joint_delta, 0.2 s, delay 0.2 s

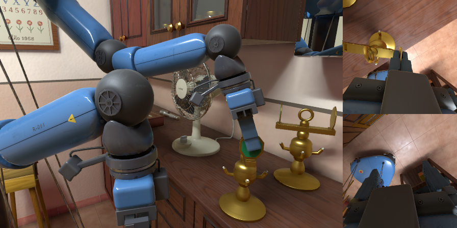R joints 24 -5 119 -2 -108 -26, 383 -355 114, 8 -7 -99, 3 -100 7, 94. L joints -39 47 55 -5 -82 21, 622 -202 206, 31 -15 -94, -32 -95 5, 6. Torso joints 802. Base. Camera 392 -633 389, 12 96 -25, 99 -12 0

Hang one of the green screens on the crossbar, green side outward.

L501502493503501500519 B500500500
